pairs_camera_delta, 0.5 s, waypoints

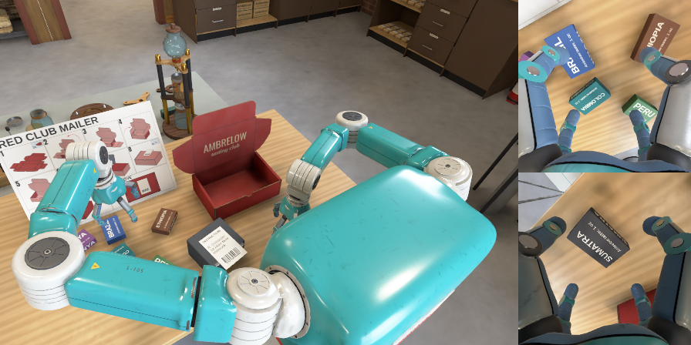R 90 159 955, -8 70 71, -64 -58 50, 102, tips 0 -57 123, 57 0 123, 0 58 123, -58 0 123. L -378 98 894, 1 63 78, 59 -63 50, 95, tips 0 54 123, 54 0 123, 0 -54 123, -55 0 123. Base. Camera 861, 8 -70 -71

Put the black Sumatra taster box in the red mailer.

R: position x=+0 y=-1 z=+1 rotation rx=-0.5 ry=-0.1 rz=+0.2 grip=-1 thumb thumb_x=+0 thumb_y=+0 thumb_z=+0 index index_x=-1 index_y=+0 index_z=+0 middle middle_x=+0 middle_y=+0 middle_z=+0 ring ring_x=+0 ring_y=+0 ring_z=+1 | L: position x=-109 y=+45 z=-10 rotation rx=-4.6 ry=-3.5 rz=+2.0 grip=+1 thumb thumb_x=+0 thumb_y=+0 thumb_z=+0 index index_x=+0 index_y=+0 index_z=+0 middle middle_x=+0 middle_y=-1 middle_z=+0 ring ring_x=+0 ring_y=+0 ring_z=+0
